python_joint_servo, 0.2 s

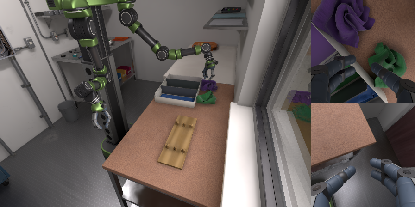R joints 61 -22 133 34 -108 41, 299 -448 139, 39 -42 -82, -24 -91 35, 26, tips 0 -22 145, 12 21 147, -12 21 147. L joints 18 37 66 31 -79 127, 703 370 151, -3 1 -100, 81 -58 -3, 26, tips 0 22 145, 12 -21 146, -12 -21 146. Torso joints 680. Base. Camera 947 -902 768, -43 70 -57, 88 48 -6
right.servo_j([1.064, -0.386, 2.322, 0.590, -1.885, 0.709])
right.gripper.move(0.026)
right.move_thumb(0.000, -0.022, 0.145)
right.move_index(0.012, 0.021, 0.147)
right.move_middle(-0.012, 0.021, 0.147)
left.servo_j([0.317, 0.639, 1.145, 0.538, -1.373, 2.211])
left.gripper.move(0.026)
left.move_thumb(0.000, 0.022, 0.145)
left.move_index(0.012, -0.021, 0.146)
left.move_middle(-0.012, -0.021, 0.146)
torso.move(0.680)
base.move(0.000, 0.000, 0.000)

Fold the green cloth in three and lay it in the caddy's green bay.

right.servo_j([1.068, -0.390, 2.327, 0.591, -1.885, 0.705])
left.servo_j([0.320, 0.634, 1.154, 0.540, -1.377, 2.211])
base.move(0.015, 0.001, -0.063)
